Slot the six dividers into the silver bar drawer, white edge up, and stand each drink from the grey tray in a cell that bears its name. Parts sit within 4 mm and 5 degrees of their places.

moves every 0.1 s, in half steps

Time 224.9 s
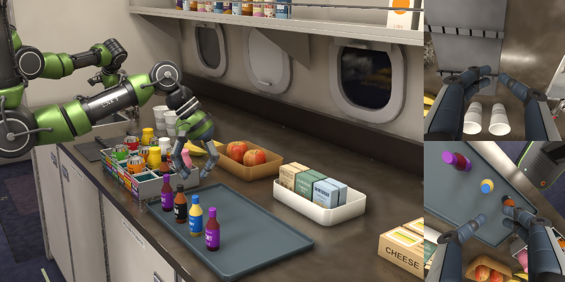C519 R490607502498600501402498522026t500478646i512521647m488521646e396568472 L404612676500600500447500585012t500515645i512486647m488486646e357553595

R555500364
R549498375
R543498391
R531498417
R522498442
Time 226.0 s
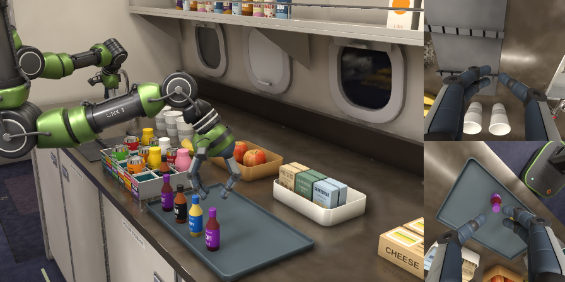C519 R500607477500600500402500522026t500478645i512521647m488521646e399568472 L404612676500600500447500585012t500515645i512486647m488486646e357553595

R496518497t500507498i500493498m500495499
R496536497t500502499i500497499m500499500
R496548497t500507498i500494499m500494499
R496556497t500498501i500502501m500500501
R496554499m500501501
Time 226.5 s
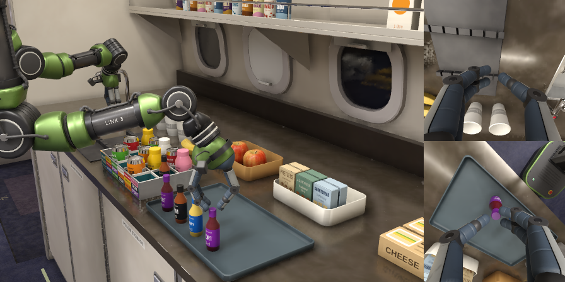C519 R500615476499600500402499522017t500483644i512516646m488517646e398568472 L404612676500600500447500585012t500515645i512486647m488486646e357553595

R498544500t500496502
R498532500
R498518500500500498500
hold
hold
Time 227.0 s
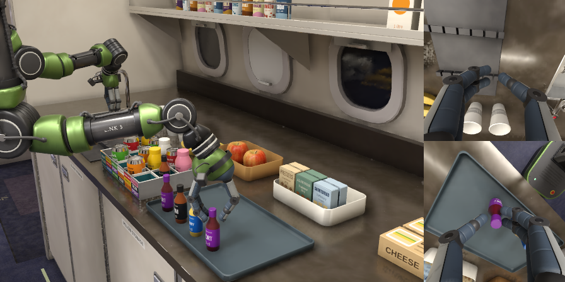C519 R500620477500600500402500522022t500480646i512518647m488519647e397568472 L404612676500600500447500585012t500515645i512486647m488486646e357553595

R498498498
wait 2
Rt500505500i500495500m500495500
hold
Rt500506500i500495500m500495500
Rt500506500i500495500m500495500
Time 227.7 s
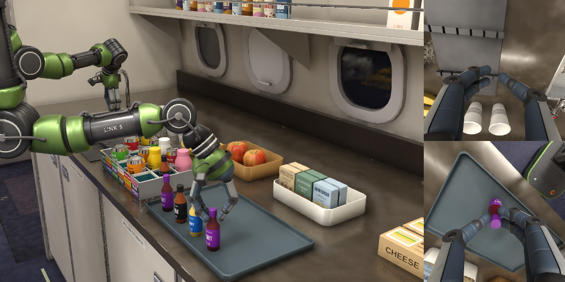C519 R500620476500600500402500522013t500485646i512514647m488515647e397568472 L404612676500600500447500585012t500515645i512486647m488486646e357553595

Rt500506500i500495500m500495500
Rt500500499i500495500m500499500
Rt500503499i500499500m500497499
Rt500507497i500497498m500494497
Rt500511496i500495498m500492497
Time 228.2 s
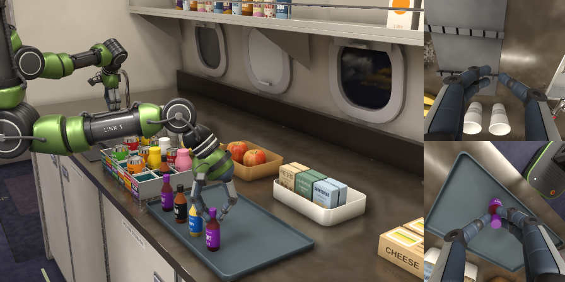C519 R500620476500600500402500522008t500487646i512511647m488514647e397568472 L404612676500600500447500585012t500515645i512486647m488486646e357553595

hold
R498492500i500495498
R498482500m500492497
R498458500m500491497
R498432500
